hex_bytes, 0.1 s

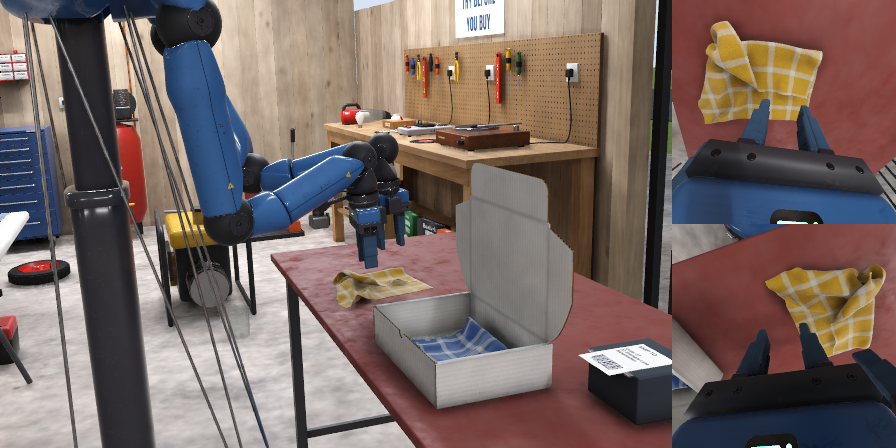R 50 422 1493, 5 100 6, -21 -5 98, 43. L 110 421 1627, 6 100 2, 94 -6 34, 40. Base. Camera 527, -1 22 97, 100 5 0

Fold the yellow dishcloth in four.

83180183481A7F999782F7C082383780D7F97F293F800800800
